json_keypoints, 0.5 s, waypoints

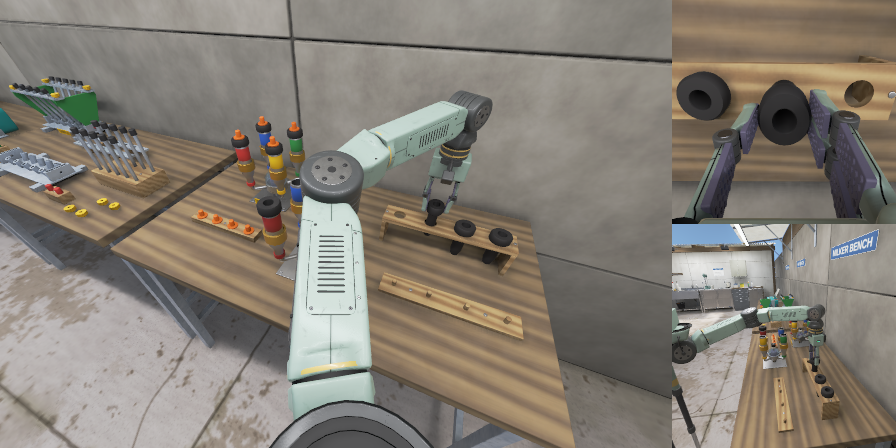R 831 -184 162, 1 0 -100, 26 97 0, 44. Base. Head 8 42. Camera 239 12 592, 74 10 -67, 14 -99 0
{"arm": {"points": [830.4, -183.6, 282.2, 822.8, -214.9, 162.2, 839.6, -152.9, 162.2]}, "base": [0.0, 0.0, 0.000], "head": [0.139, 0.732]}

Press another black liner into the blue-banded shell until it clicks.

{"arm": {"points": [835.6, -169.0, 368.6, 828.9, -199.8, 248.6, 843.7, -138.8, 248.5]}}
